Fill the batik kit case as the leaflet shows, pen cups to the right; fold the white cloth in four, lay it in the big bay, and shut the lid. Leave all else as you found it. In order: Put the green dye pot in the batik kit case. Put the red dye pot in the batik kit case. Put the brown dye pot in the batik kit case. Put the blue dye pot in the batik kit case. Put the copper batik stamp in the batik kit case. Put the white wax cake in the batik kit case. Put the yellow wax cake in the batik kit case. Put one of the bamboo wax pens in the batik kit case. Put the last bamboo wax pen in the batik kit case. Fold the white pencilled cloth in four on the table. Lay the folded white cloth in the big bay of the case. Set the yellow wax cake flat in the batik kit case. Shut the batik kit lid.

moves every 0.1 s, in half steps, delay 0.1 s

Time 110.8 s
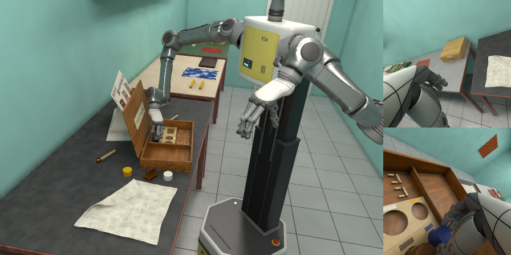C527 R462705607484598485539492408033t514524634i526573636m507573636r489547560e478593690 L553598439500600500586500551104t509510633i525388635m507387635r489387631e650596452

R502486501t500500499i500501500m500501500
R502478501t500499500i500501500m500501500
R501458496502502501500t500497500i500504500m500504500
R499434489503506500500r500499503
R497424472505514497500t500499500i500503500r500498506
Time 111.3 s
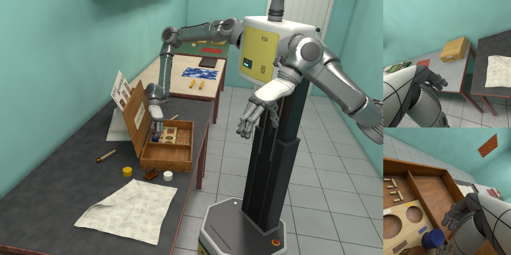C527 R462698606483598486538493408038t514522634i526576636m507577636r489546560e478588691 L553598439500600500586500551104t509510633i525388635m507387635r489387631e650596452

R488428450512524494500t500501500r500497507
R485438435516530492500i500501500r500498507
R484448429515532491500r500499505
R486458431513532493500
R489466433513532493500r500500502e469478433
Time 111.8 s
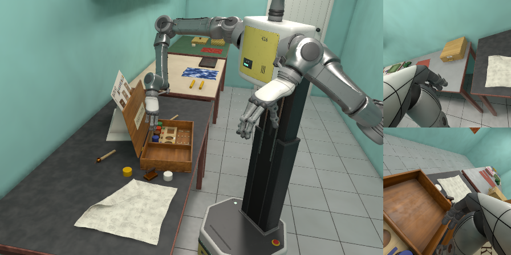C527 R458681589489599503511504401040t514523634i526578636m507578636r489543570e467571677 L553599438500600500586500551104t509510633i525388635m507387635r489387631e650596452

R495470435511534493500e476490440
R498474435509536495500e480504444
R499478433508536496500e483512444
R500482434507534498500e484514442
R503486434504534498500e485514438
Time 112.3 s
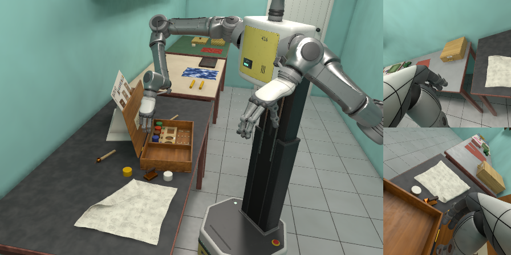C527 R457675573497599513481513403040t514523634i526578636m507578636r489543571e463571665 L554598439500600500586500551104t509510633i525388635m507387635r489387631e650596452

R506488437504536498500e488518437
R507490439504536501500
R509494443504536501500
R508496448503536500500
R508496453502536501500
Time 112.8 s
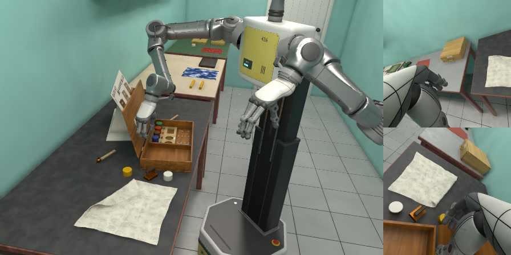C527 R459673556504598518450517415040t514523634i526578636m507578636r489543571e460576649 L554598438500600500586500551104t509510633i525388635m507387635r489387631e650596452

R506500459502536501500
R506502467500536500500e503520451
R507504472499536502500
R504504475500536503500
R507506478499536502500
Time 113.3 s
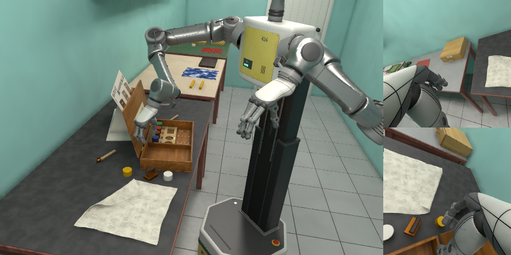C527 R461674545510598516422518441040t514523634i526578636m507578636r489543571e461583634 L554599438500600500586500551104t509510633i525388635m507387635r489387631e650596452

R505506481498536503500
R505508484499536504500
R505508487499536504500e510520462
R504508488498536503500
R503508490499536504500
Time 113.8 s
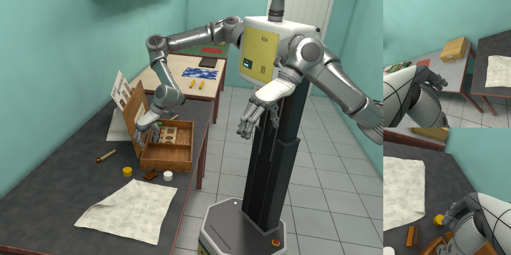C527 R462676540512599511407515468040t514523634i526578636m507578636r489543571e463589626 L554598438500600500586500551104t509510633i525388635m507387635r489387631e650596452

R503510492499536504500
R505510494498536506500
R505512497499536507500e515524464
R505512497501536506500e517522462
R504512495501536506500e518524464
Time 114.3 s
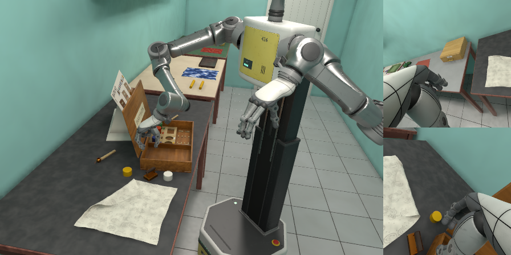C527 R463679537511599505401510505040t514523634i526578636m507578636r489543571e467597616 L554598438500600500586500551104t509510633i525388635m507387635r489387631e650596452

R504514495501536506500e520526465
R504514495501536506500e522526462
R505514497501536506500
R505518497501536506500
R504520495502536504500
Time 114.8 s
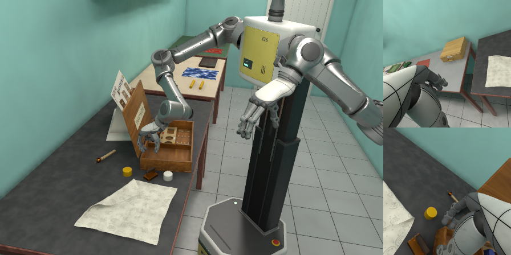C527 R463683535508600503407506535040t514523634i526578636m507578636r489543571e471603610 L554598438500600500586500551104t509510633i525388635m507387635r489387631e650596452

R504524495502534504500
R505528497502532504500
R504530498502524504500
R503528500500514503500
R503518502500508503500e514506483
